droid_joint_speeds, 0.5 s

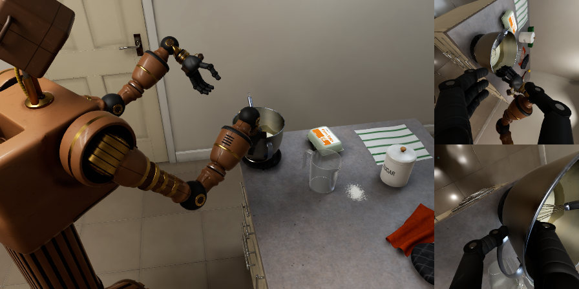R joints 31 18 89 26 -99 -21, 663 -321 142, 34 15 -93, 85 38 37, 0, tips 0 -4 142, 23 14 146, 0 11 146, -23 13 146. L joints 56 -13 64 44 -94 123, 720 -73 334, 14 -82 -56, 10 -55 83, 64, tips 0 42 145, 23 -40 146, 0 -40 146, -23 -40 147. Torso joints 894. Camera -360 -1019 1193, 58 51 -64, 62 -78 -5

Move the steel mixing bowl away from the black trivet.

[-0.05, 0.06, 0.11, 0.10, 0.06, 0.05, 1.00, 0.000, 0.008, -0.006, 0.000, -0.008, -0.004, 0.000, -0.007, -0.003, 0.000, -0.006, -0.002, -0.01, 0.00, 0.02, 0.00, -0.01, 0.01, 0.49, 0.000, 0.000, 0.000, 0.000, 0.000, 0.000, 0.000, 0.000, 0.000, 0.000, 0.000, 0.000, 0.000]
